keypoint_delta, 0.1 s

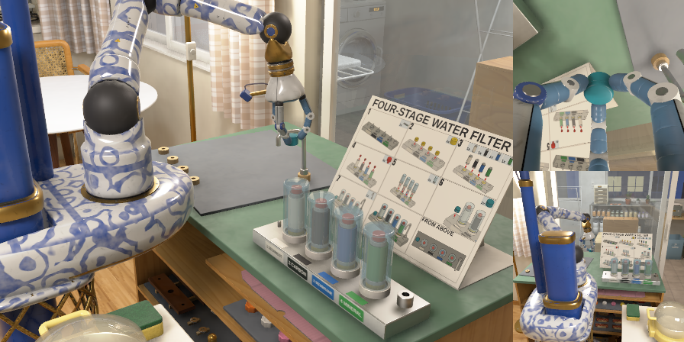R 77 476 1362, 15 99 -5, 43 -2 90, 27, tips 0 -21 146, 18 11 146, -19 11 146. Base. Camera 659, 0 38 92, 100 1 0

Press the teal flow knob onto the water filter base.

R491509448505500510495501482t500510496i487492494m511491494 B500500500
